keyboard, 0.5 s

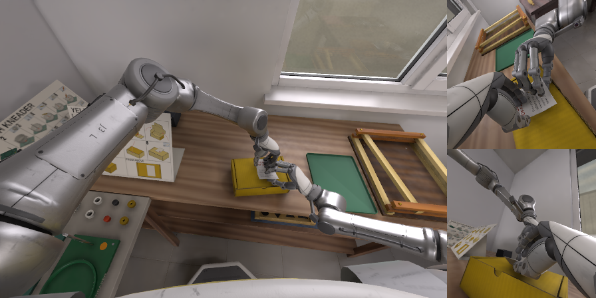R 180 605 355, -80 46 37, -22 -81 54, 18, tips 16 32 134, 24 66 135, 6 67 135, -11 67 131. L 159 614 415, -22 97 -9, -97 -23 -12, 27, tips 15 -28 134, 25 -70 135, 6 -71 134, -12 -74 131. Base. Camera 703, 0 78 63, 100 0 0

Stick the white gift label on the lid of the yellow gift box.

R> d2 r1 s6 x2 thumb 1 2 0 L> z12 index 0 -3 0 middle 0 -3 1
